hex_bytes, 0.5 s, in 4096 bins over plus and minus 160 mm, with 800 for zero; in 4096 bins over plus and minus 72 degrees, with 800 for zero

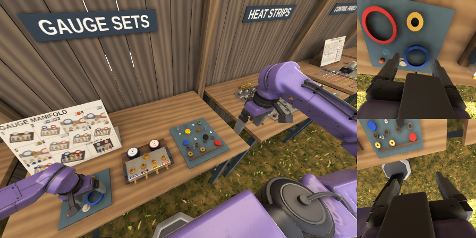R 281 370 317, 0 100 0, 92 0 40, 94. L -381 604 126, 0 100 0, 92 0 40, 82. Base. Camera 644, 0 72 70, 100 0 0

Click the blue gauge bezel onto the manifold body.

80080080080080080000080180985880280080E20B800800800
